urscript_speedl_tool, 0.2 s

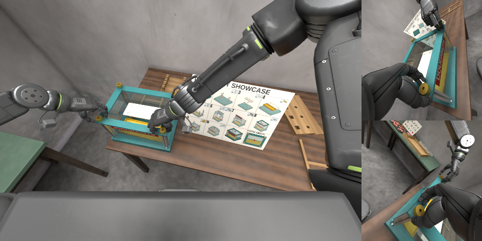R -72 461 237, -1 100 1, -100 -1 0, 35, tips 13 16 105, 20 63 106, 5 63 105, -9 34 52, -18 33 47. L -332 460 294, 0 100 0, -84 0 -54, 35, tips 13 -16 104, 20 -63 106, 5 -63 106, -8 -34 55, -18 -33 50. Base. Head 0 58. Camera 667, 0 85 52, 100 0 0

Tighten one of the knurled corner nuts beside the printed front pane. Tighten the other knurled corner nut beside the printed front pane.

speedl(in_tool([0.006, 0.004, 0.002, 0.02, -0.01, -1.77]), a=5) # right
rq_move(145) # right
set_thumb([0.000, 0.000, 0.000]) # right
set_index([0.000, 0.000, 0.000]) # right
set_middle([0.000, 0.000, 0.000]) # right
set_ring([0.000, -0.004, 0.006]) # right
set_little([0.000, 0.000, 0.000]) # right
speedl(in_tool([-0.001, 0.003, 0.001, 0.00, 0.00, 0.00]), a=5) # left
rq_move(145) # left
set_thumb([0.000, 0.000, 0.000]) # left
set_index([0.000, 0.000, 0.000]) # left
set_middle([0.000, 0.000, 0.000]) # left
set_ring([0.000, 0.000, 0.000]) # left
set_little([0.000, 0.000, 0.000]) # left
set_base([0.000, 0.000, 0.00])
set_head([0.00, 0.00])
